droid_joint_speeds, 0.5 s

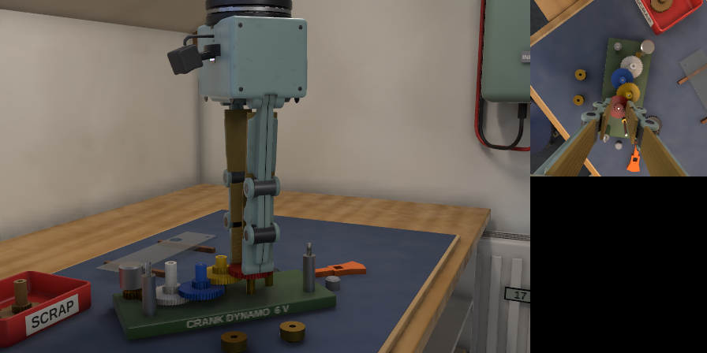R joints 9 50 93 0 37 122, 865 -128 80, 0 0 -100, 75 -66 0, 30. Torso joints 153. Camera 570 426 259, 44 -88 -16, -89 -45 0

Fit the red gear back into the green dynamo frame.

[0.01, -0.08, -0.03, 0.00, 0.11, -0.01, 0.83, 0.000]
